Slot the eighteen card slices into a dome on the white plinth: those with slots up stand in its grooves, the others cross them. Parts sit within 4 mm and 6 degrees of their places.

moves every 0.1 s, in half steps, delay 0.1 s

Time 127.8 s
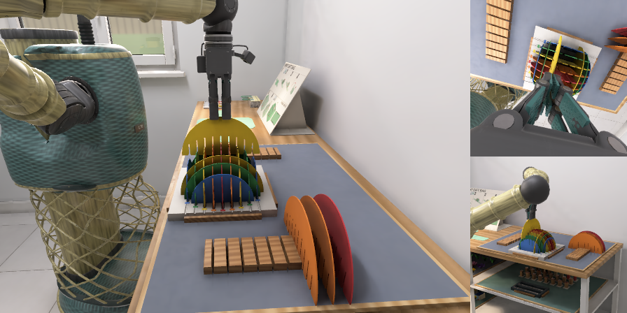C523 R489542416499600500506500400002e397485339

R500554500
R498552501
R499538503
R500522500e503514493
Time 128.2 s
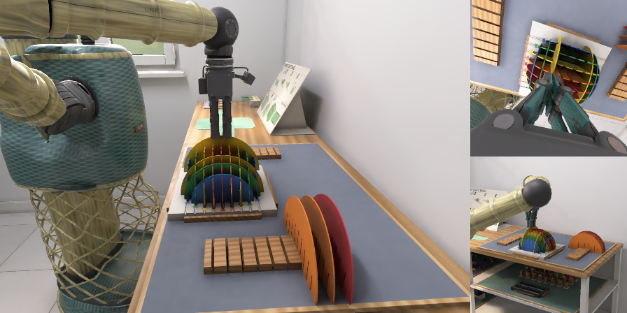C523 R489554416499600500506500400002e398489338

hold
hold
hold
R501500502500500500510
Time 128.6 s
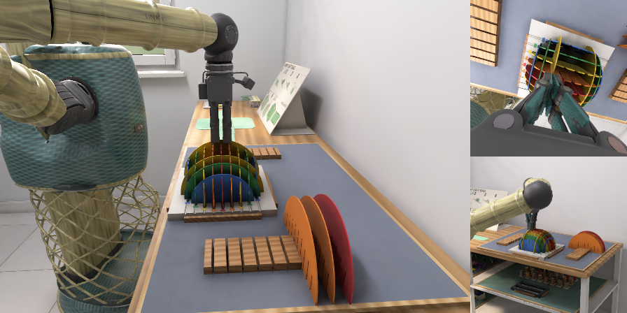C523 R489555416499600500506500400002e399490337

R501500502500500500507
hold
hold
hold
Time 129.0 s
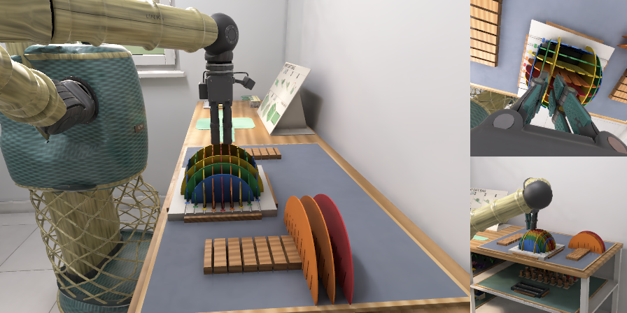C523 R489556416499600500506500400013e399490337

hold
R503480493500506500500
R510462479500516500500
R527464450500534500500
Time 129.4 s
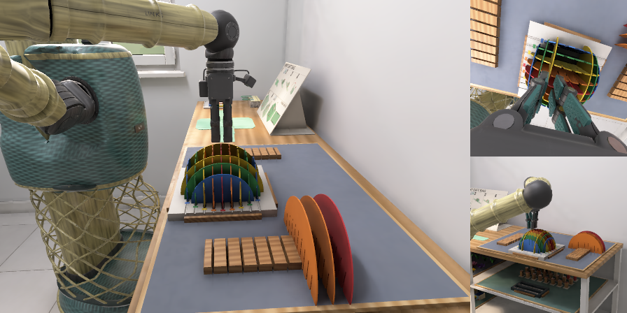C523 R490553415499600500503500400013e398490337

R544480420500554500500e487504494
R552492407500562500500e494508494
R553498405497564499500e498506497
R551500406497564499500
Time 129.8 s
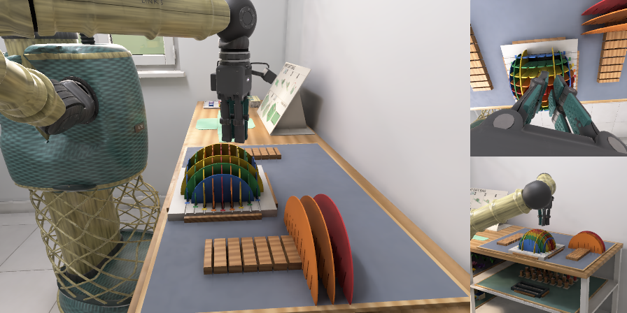C523 R499549398499600501464501407013e396490337

R551502408499564498500
R551502406499564498500
R551504406497564499500e515502502
R554506406497566499500e522502505
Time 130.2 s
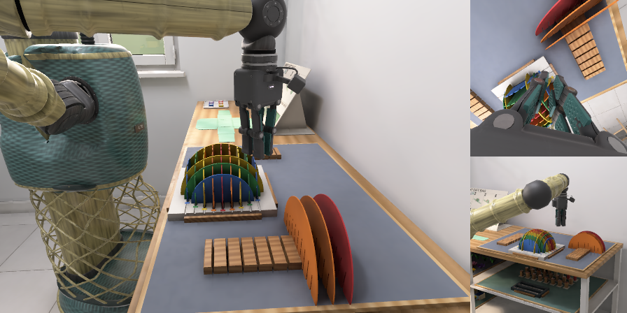C523 R511549377500600501425500434013e397490337

R552510407497564499500e524500508
R549510409497562499500e527500509
R546512419499558498500
R537520436499544498500
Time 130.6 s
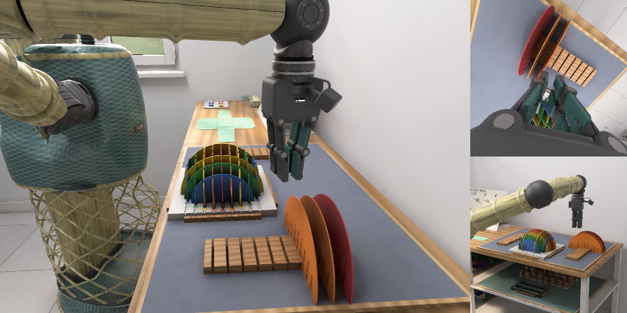C523 R521551357499600501403499476013e402490338

R525526458497530499500
R511522481
R502512496499504498500
R499504503
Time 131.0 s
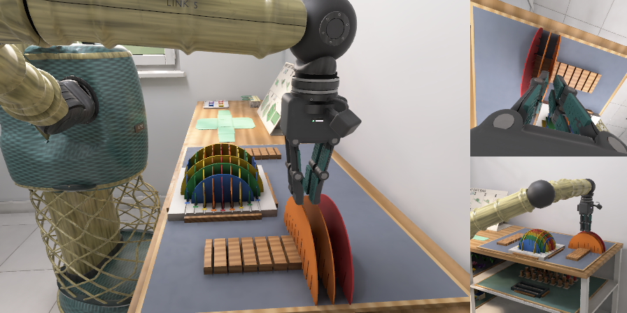C523 R526556349499600500400499494013e406491339

hold
hold
hold
hold
R500510500
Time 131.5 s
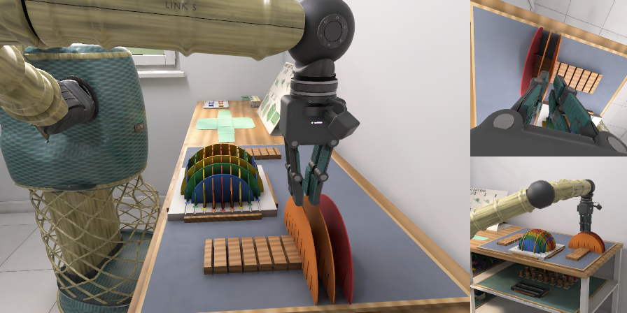C523 R526557349500600500400500494013e406491339

R500522500
R500522500e501512494
R500514500e500510496
Re501506497
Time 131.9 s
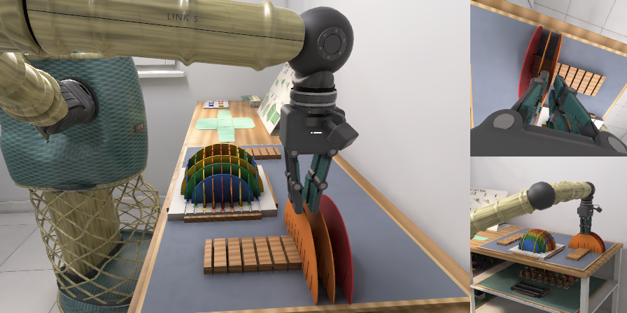C523 R526560349500600500400500494013e406492339

R498502501
hold
hold
R501500502500500500487
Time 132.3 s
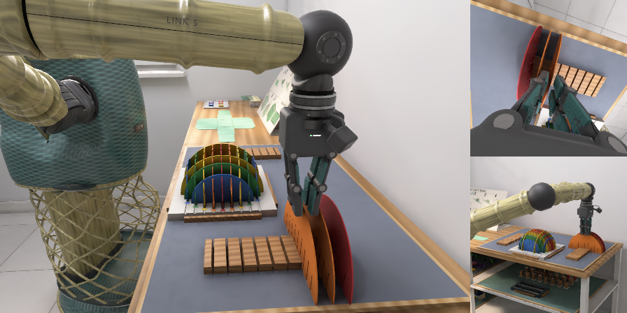C523 R526561349500600500400500494013e406493338

hold
hold
hold
hold
hold
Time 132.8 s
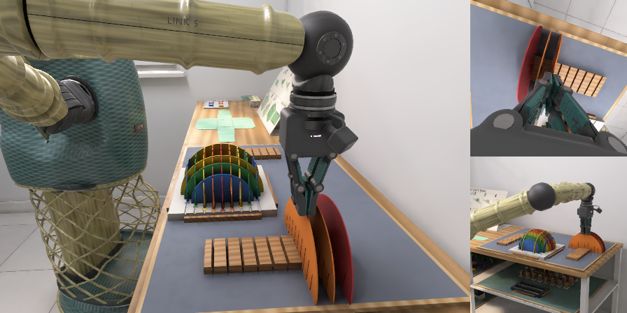C523 R526561349500600500400500494002e406493338

R499472503
R499440503
R494408509498494501500e493472512
R487390520498484501500e489468512
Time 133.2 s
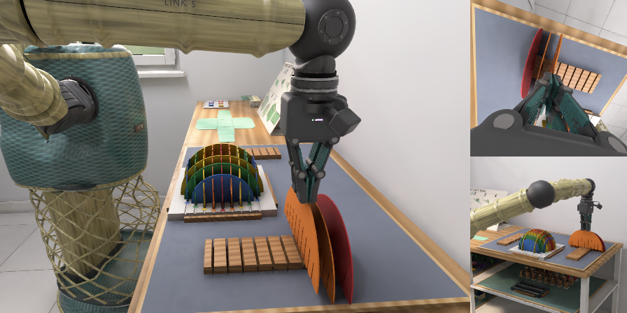C523 R526555349500600500400500494002e406491339

R474394541500468500500e479468508
R462406560500452500500e473472506
R454428570498442501500e469482500
R452446573499440503500e472490497
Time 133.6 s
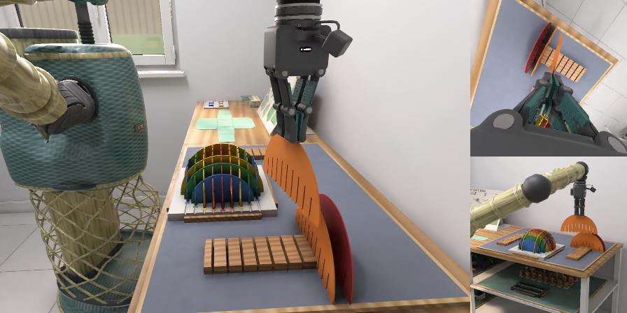C523 R520531358501600500406500466002e401485341

R452462573501438502500e475496494
R451472572501438502500e475498494
R450480574501438502500e479504492
R453484575501438502500
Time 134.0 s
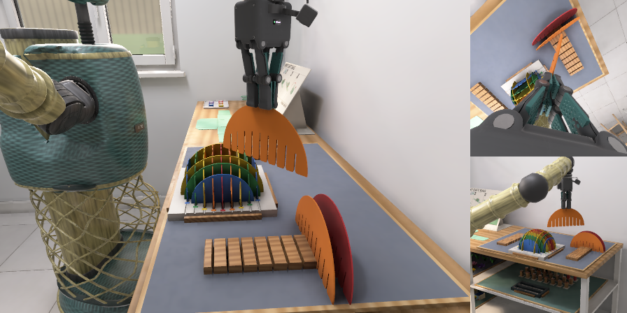C523 R509524374500600499431500428002e395483340

R452492573501438502500
R450498574501438502500
R450502574501438502500e490510492
R454506572501438502500e496512493
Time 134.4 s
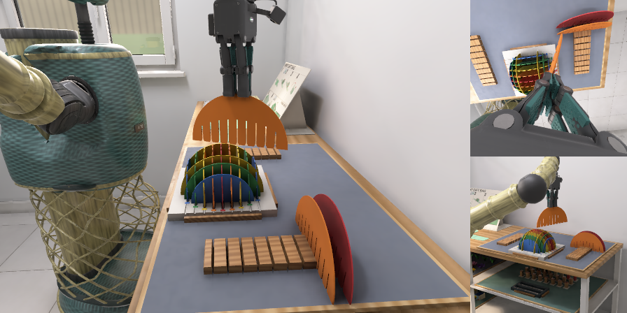C523 R498522390500600499470499404002e391483339

R463510557501448502500e497510495
R472514542501460502500e500508496
R486520526501478502500
R494526513
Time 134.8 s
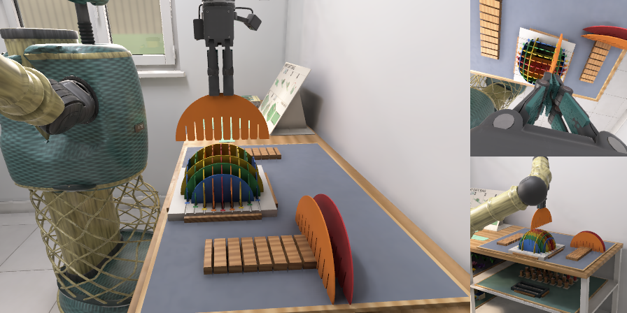C523 R491524401500600499505499400002e390485337

R496520505
R497512502
hold
R501502502
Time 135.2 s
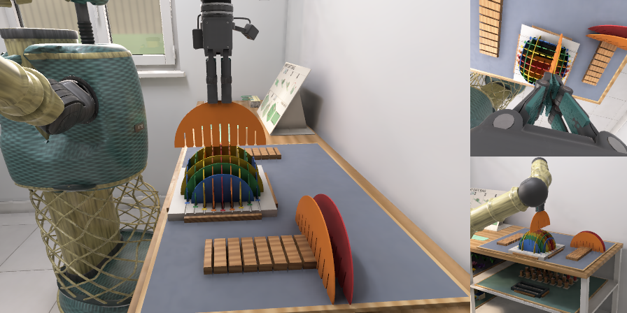C523 R490528401500600500506500400002e390486337

hold
hold
hold
R501500502
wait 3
R499504503
